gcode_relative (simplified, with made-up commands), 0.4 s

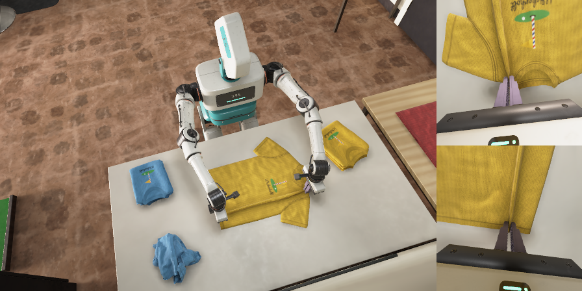R 648 -229 15, 0 0 -100, 100 1 0, 8. L 644 213 15, 0 -1 -100, -100 -1 0, 4. Base. Camera 1015 -242 1344, -49 7 -87, 26 96 -7

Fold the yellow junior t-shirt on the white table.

T1 G91 G1 X0.1 Y-0.2 Z-0.4 A0.0 B-0.2 C-0.1 S3.1
T2 G91 G1 X0.0 Y0.0 Z0.0 A0.0 B0.0 C0.0 S5.6
